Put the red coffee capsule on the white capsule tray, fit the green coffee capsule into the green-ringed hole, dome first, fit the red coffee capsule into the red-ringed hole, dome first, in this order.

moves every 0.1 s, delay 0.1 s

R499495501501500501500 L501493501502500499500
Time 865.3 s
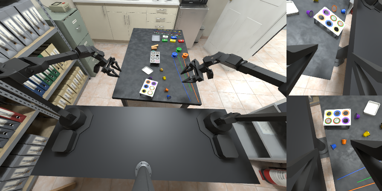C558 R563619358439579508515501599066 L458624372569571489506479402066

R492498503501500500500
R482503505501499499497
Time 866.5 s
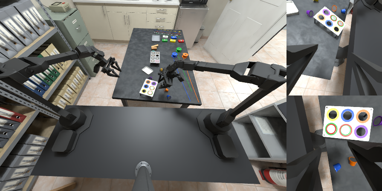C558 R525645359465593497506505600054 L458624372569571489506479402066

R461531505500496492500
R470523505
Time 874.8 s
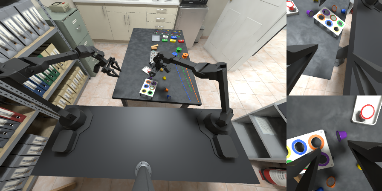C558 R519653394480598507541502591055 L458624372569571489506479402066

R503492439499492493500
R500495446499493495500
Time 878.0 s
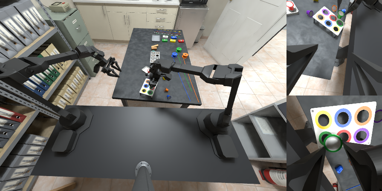C558 R516649362494600500524501597036 L458624372569572489506479402066

R495504490
hold
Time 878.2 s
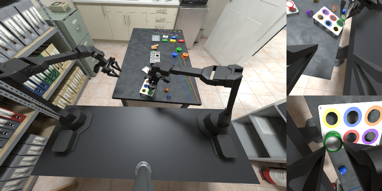C558 R515652358494600500521501598036 L458624372569571489506479402066

hold
hold
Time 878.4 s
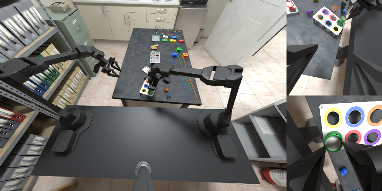C558 R515652358494600500521501598036 L458624372569571489506479402066

R499497501500500502500
R500500501
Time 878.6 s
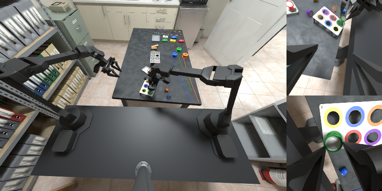C558 R515652358494600500521501598036 L458624372569571489506479402066

R501505502
R502509503500501502500
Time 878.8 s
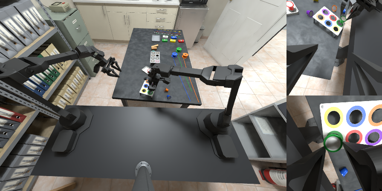C558 R515653358494600499521502598036 L458624372569571489506479402066

R501513502
R501515501
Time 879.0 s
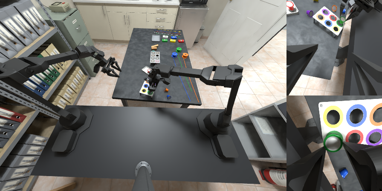C558 R516655358493600499522502598036 L458624372569572489506479402066

R500515501
R500515501499500501500
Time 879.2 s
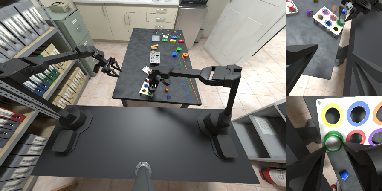C558 R516658358493600499522502598036 L458624372569572489506479402066

R500514501
R501512500499500500500
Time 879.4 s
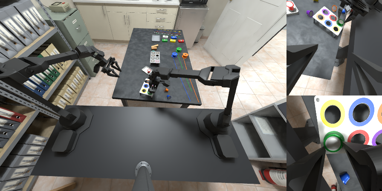C558 R516661358493600499522503598036 L458624372569572489506479402066

R501507501
hold
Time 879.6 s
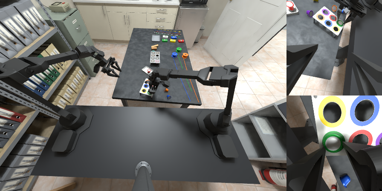C558 R516663358493600498522503598036 L458624372569572489506479402066

hold
hold
R500499500500500500511
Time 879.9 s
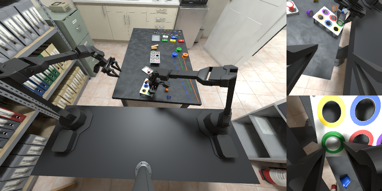C558 R516663358493600498522503598036 L458624372569572489506479402066

hold
hold
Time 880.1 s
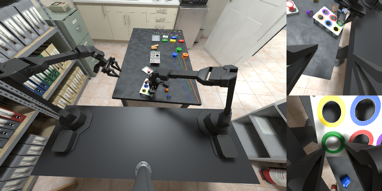C558 R516663357494600498522504598047 L458624372569572489506479402066

hold
R499491503501500502500
R495476506503500504500
R494464513504501506500
R495454523505503508500
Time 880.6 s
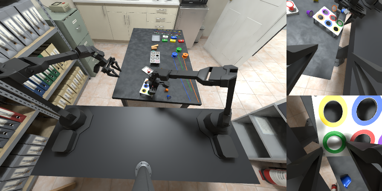C558 R516663357494600498522504598047 L458624372569572489506479402066

R496453538506506510503
R499463553506510512500
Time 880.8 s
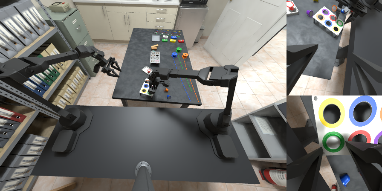C558 R516660359492600499522503597047 L458624372569572489506479402066

R501473563507512513500
R501480569508514515500
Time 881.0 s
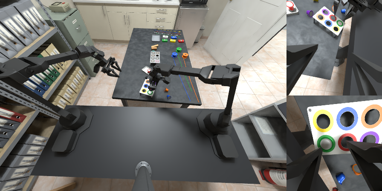C558 R516656365488599501526502597050 L458624372569572489506479402066

R501487572508514515500
R500491572507513514500
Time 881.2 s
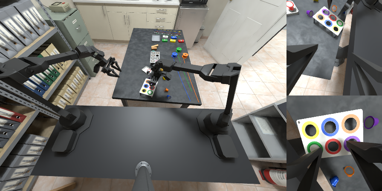C558 R517653376482598505533501594050 L458624372569572489506479402066

R499492571507513514503
R499493571508513514500
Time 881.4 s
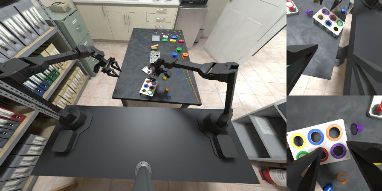C558 R517653389474596511542501591050 L458624372569572489506479402066

R498495570508514515504
R497497570508514514500
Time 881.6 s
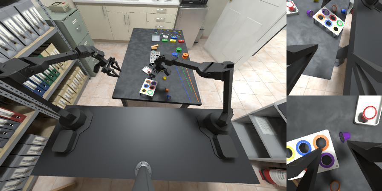C558 R517653400469594516548501588054 L458624372569572489506479402066

R496501567507513514500
R495506562507512513500
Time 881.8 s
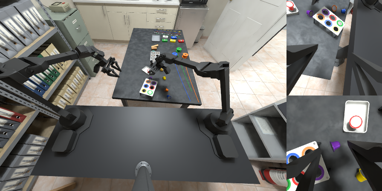C558 R517654407465592520553501585054 L458624372569572489506479402066

R494508551506509510500
R493508538505506507500
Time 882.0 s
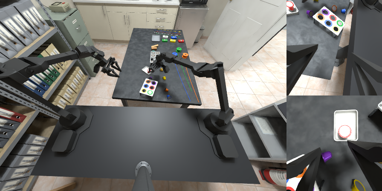C558 R517658419460588526560503580054 L458624372569572489506479402066

R493503524504503505500
hold
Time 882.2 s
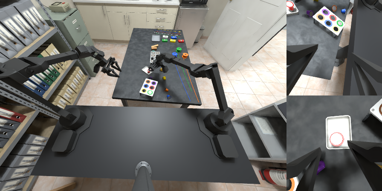C558 R516661425459587529562503578054 L458624372569572489506479402066

hold
hold
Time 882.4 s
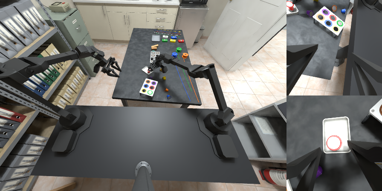C558 R516662426459586529563504578054 L458624372569572489506479402066

hold
R494491506
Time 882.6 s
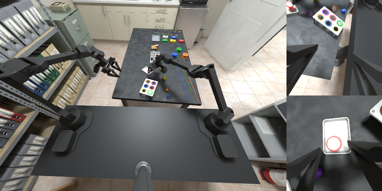C558 R516662426458586529563504578054 L458624372569572489506479402066

R491495507503500501494
R489499507504499501500
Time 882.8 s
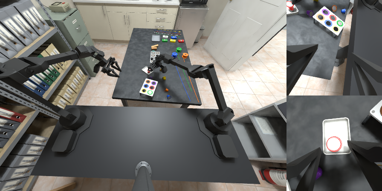C558 R515662426458586529563504578053 L458624372569572489506479402066

R488501506
R489500505
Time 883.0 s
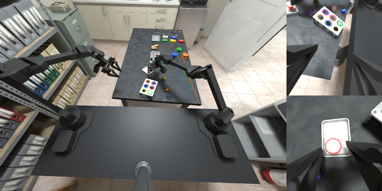C558 R515664427459586530563503578048 L458624372569572489506479402066

R491497505
hold
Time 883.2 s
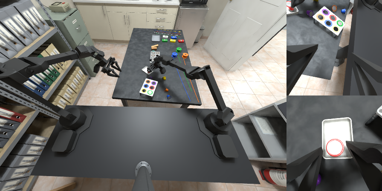C558 R513667427459586530562503578048 L458624372569572489506479402066

R495490505503500502483
hold
